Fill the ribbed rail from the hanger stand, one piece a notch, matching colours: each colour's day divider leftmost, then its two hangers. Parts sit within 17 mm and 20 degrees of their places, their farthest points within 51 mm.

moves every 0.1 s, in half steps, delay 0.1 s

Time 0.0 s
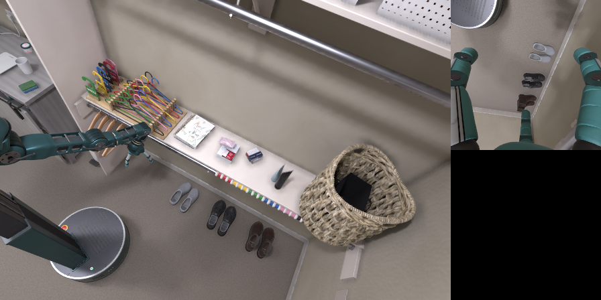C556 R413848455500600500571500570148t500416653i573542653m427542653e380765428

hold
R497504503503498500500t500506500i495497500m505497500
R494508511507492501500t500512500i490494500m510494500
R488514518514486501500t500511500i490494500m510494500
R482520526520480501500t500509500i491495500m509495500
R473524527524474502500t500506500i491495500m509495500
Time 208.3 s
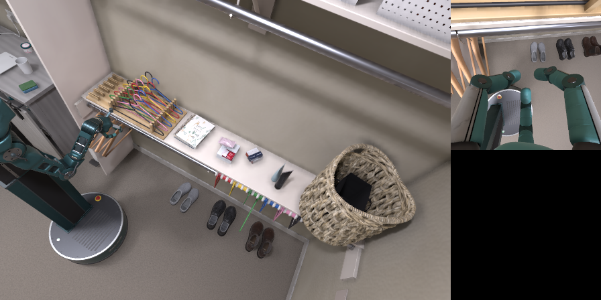C556 R381815480537588530546511412027t500482652i520512652m479512652e332808409

B442500496
B445500496
B448500496
B451500496
B454500497
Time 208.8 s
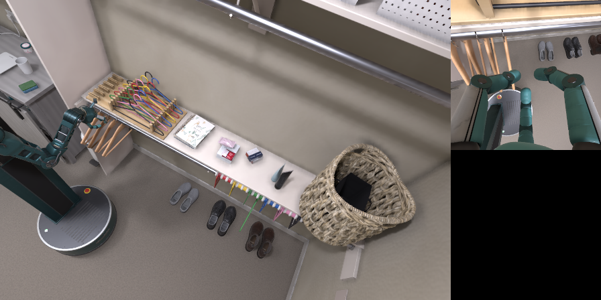C556 R357815494538588530545511411027t500482652i520512652m479512652e307808423

B458500497
B461500497
B465500497
B468500498
B473500498
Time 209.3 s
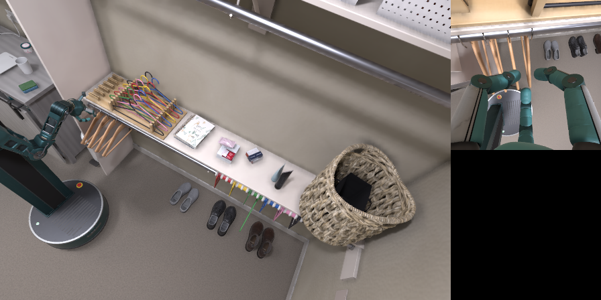C556 R337815506538588529544510411027t500482652i520512652m479512652e289808434

B476500498
B480500499
B484500499
B488500499
B492500500
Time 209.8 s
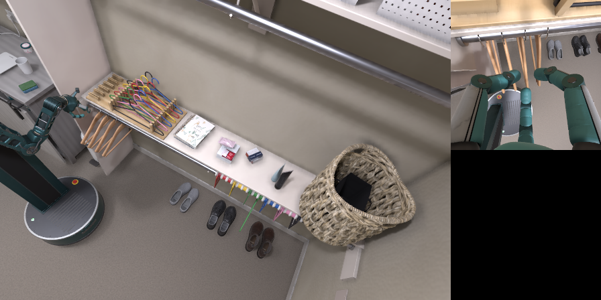C556 R327815511538588529544510411027t500482652i520512652m479512652e279808440

hold
hold
hold
R514492508500506500500
R527480524499514502500
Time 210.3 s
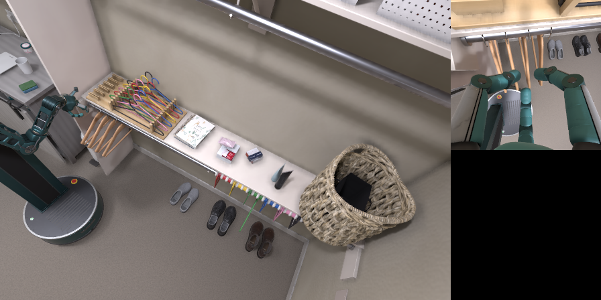C556 R326815512538588529544511411027t500482652i520512652m479512652e277808441

R545464544499524504500
R559452555499532504500
R569444558501538506500
R572440558501540506500
R573440556501540506500
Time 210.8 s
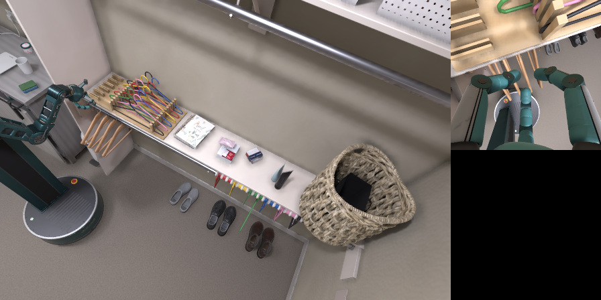C556 R338806522541589519522511403027t500482652i520512652m479512652e287800456

R573440553500540503500
R576444549500540503500
R580446544502540504500
R586450536502540504500
R591456527502540504500
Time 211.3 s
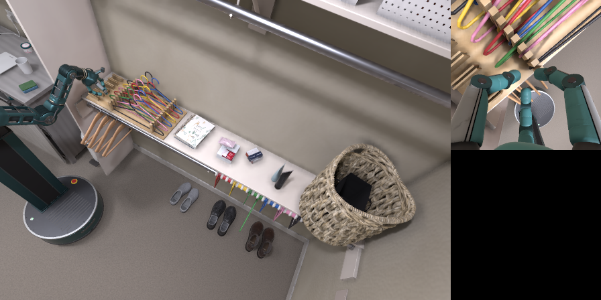C556 R357791536540591504486511402027t500482652i520512652m479512652e300781474

R588466515502536504500
R580478506503532503500
R555504498502520501500
R528526494
R511526493
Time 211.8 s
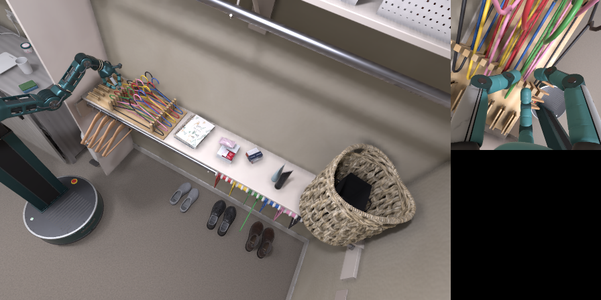C556 R378784539536593494457511410027t500482652i520512652m479512652e311762482

hold
hold
hold
R504516495503500500500
R509532492504500498500
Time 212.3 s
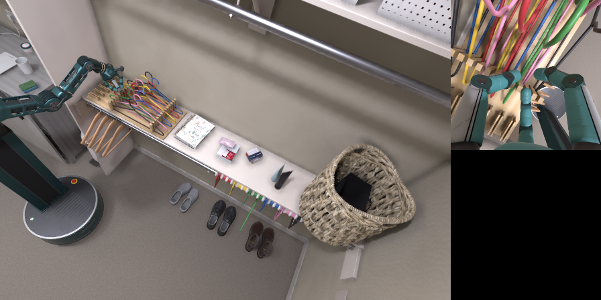C556 R379788539537593494457511410027t500482652i520512652m479512652e311763481

R514550488
R517554488501498498500
R516550490
R515540491
R511528499
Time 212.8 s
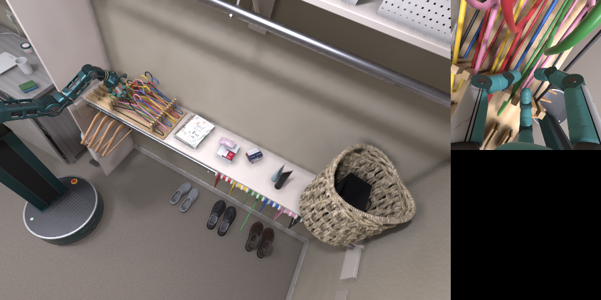C556 R382798537538593496458513410027t500482652i520512652m479512652e311768477

R509518505
R506506505
hold
hold
Rt500506500m501499500
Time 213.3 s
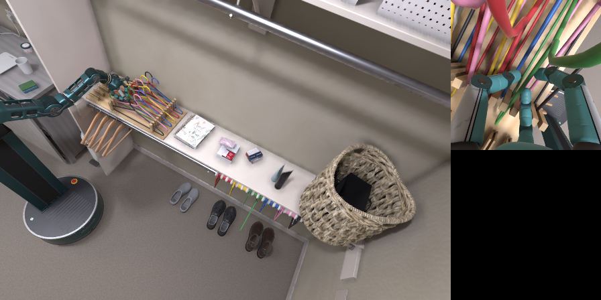C556 R384803536538593496458513410027t500482652i520512652m479512652e311768477

Ri501500500m502499500
Rt500507499
Rt500509498i501500501m503498500
hold
Rt500506498i499500500
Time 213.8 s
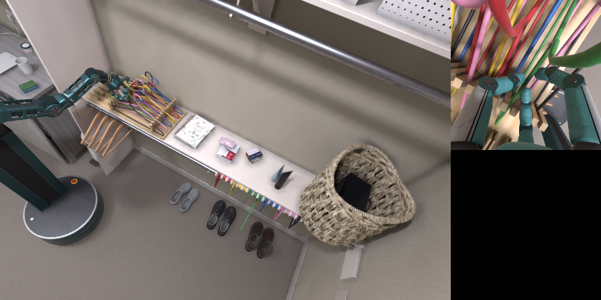C556 R384803536538593496458513410021t500491652i521512653m480512653e311768477

Rt500508497m503498498
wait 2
R500486500t500505497i498499499m500500499
R499470502500502497500t500507496i497498498m501500499
R499448502498502493500t500508495
R497436500496502492500t500509495i496498498m502499499
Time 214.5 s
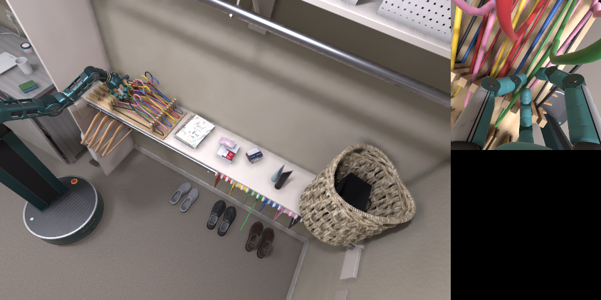C556 R385800537538592496458513410021t500493652i521512653m479512652e311768477

R497426500498500493500t500510494i495497498m503498499
R497424500497500495500t500511494m504498499
R500416500497500495500
R500410500497500495500
R498402499
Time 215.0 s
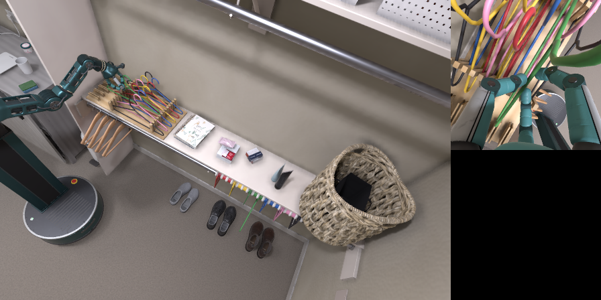C556 R384779537544589493458514410020t500494651i521512652m479512652e312761481

R498396499
R498394499498500499500
R498396499
R498402499
R500410500498500499500
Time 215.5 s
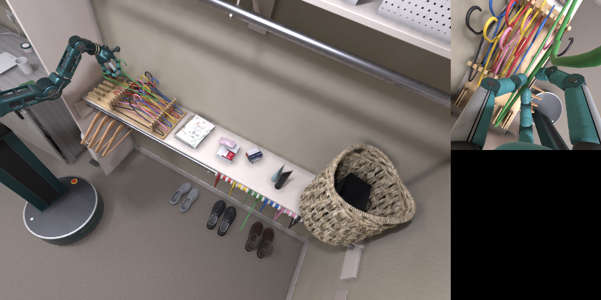C556 R384753537545589492459513410020t500494651i521512652m479512652e315745485

R500432500
R500454500
R498478499
hold
R500500500
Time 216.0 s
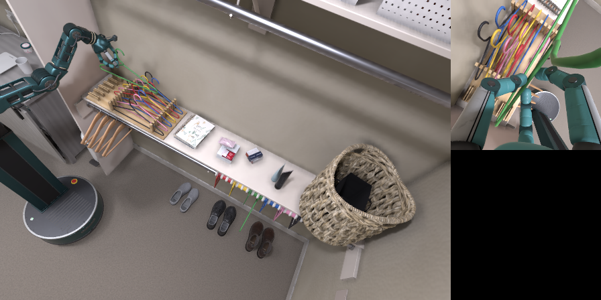C556 R384740536546589491459513410020t500494651i521512652m479512652e317732487

hold
hold
R487504487500500497500
R474510472501500496500
R455520454501498493500
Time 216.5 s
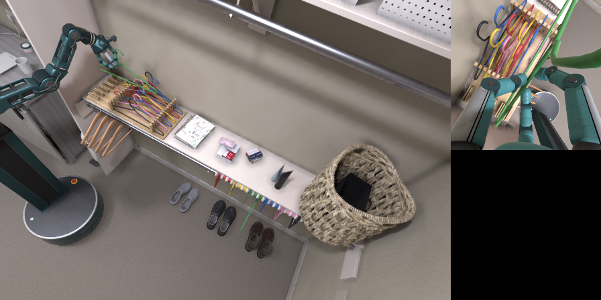C556 R383740535547588492459513410020t500494651i521512652m479512652e316734487

R442526438502498491500
R432540428501498493500
R432550425499498494500
R434560429498498496500
R439566433497498497500
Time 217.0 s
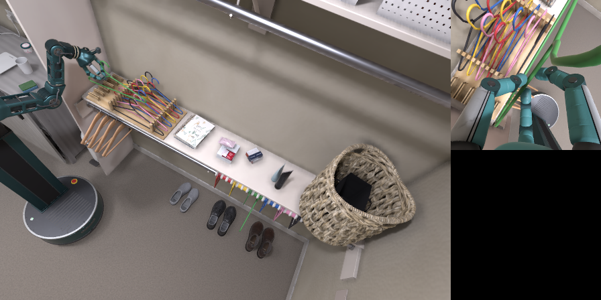C556 R368750519553585495462518409020t500494651i521512652m479512652e311759483

R445574438497496500500
R448580440
R450584444497496503500
R450586447496496505500
R452588448495496506500
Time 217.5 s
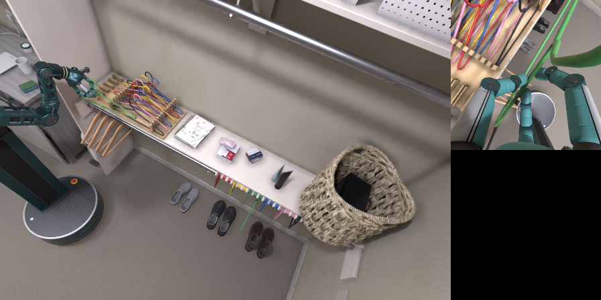C556 R354770504553585496466517408020t500494651i521512652m479512652e302782472

R453588450494494508500
R453586450494494511500
R450586450493494512500
R449586451492492514500
R449586451492490514500
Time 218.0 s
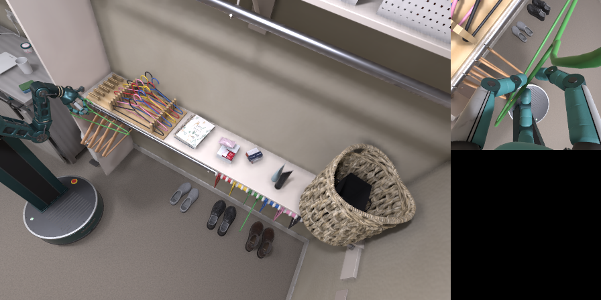C556 R341792490546588494470509405020t500494651i521512652m479512652e289799455

R448584453490490515500
R450584454490488515500
R450580457492486517500
R453574462493486515500
R461556471494488513500
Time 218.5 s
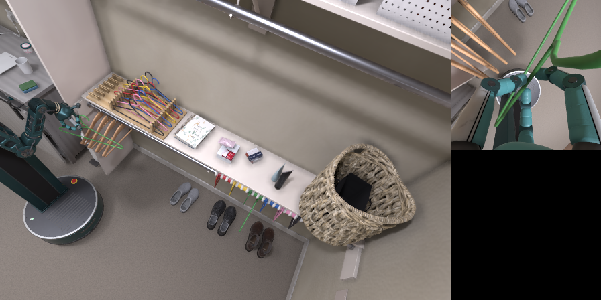C556 R328814479535593491480498402020t500494651i521512652m479512652e274809437

R474536482495492509500
R486518492499496504500
R497506497
hold
hold
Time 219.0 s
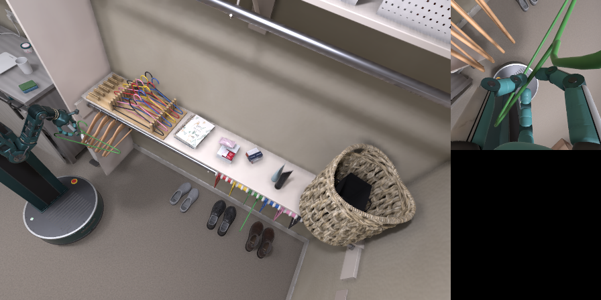C556 R323821475531595491485495401020t500494651i521512652m479512652e268811430

hold
B502500500
B505500500
B510500500
B514500501
B518500501
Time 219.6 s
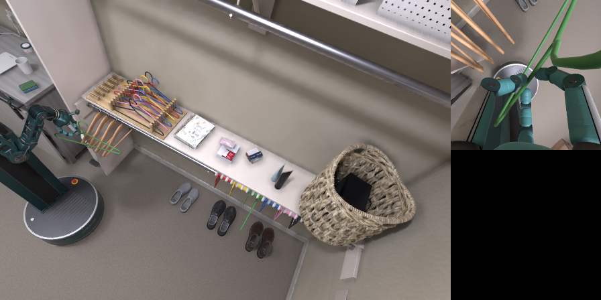C556 R324821474531595491485495401020t500494651i521512652m479512652e269811429

B522500502
B527500502
B531500503
B534500503
B538500503
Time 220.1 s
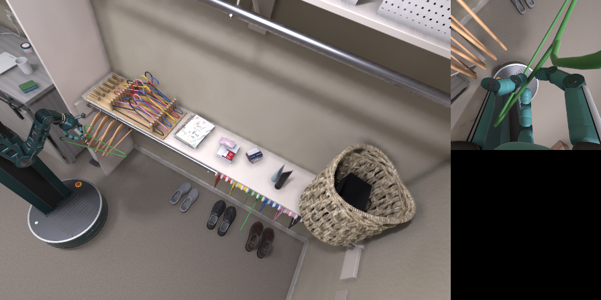C556 R333821469531595491485496401020t500494651i521512652m479512652e280811422

B541500503
B545500504
B549500504
B552500504
B555500504
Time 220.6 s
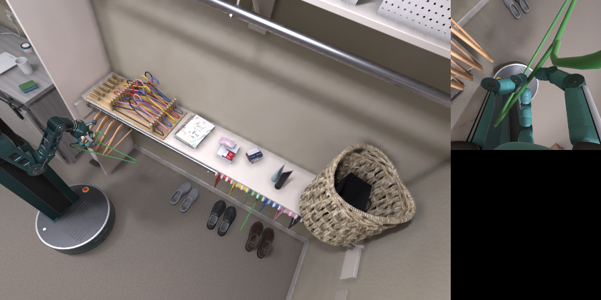C556 R352821458531595492487496401020t500494651i521512652m479512652e298811411

B558500505
B561500505
B564501505
B566501505
B568500504
